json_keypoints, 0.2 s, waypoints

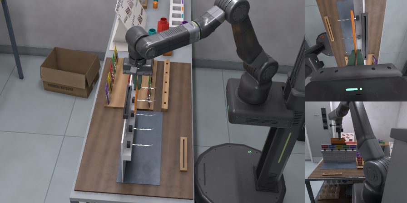R 596 280 340, 0 0 -100, 100 2 0, 4. Base. Camera 491 1485 1375, 3 -73 -68, -100 -7 4
{"arm": {"points": [596.8, 280.3, 459.9, 584.6, 279.6, 339.9, 608.3, 280.0, 339.9]}, "base": [0.0, 0.0, 0.000]}

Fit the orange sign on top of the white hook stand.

{"arm": {"points": [633.3, 275.1, 462.6, 623.1, 275.0, 342.6, 643.1, 275.1, 342.6]}, "base": [0.1, -0.3, 0.000]}
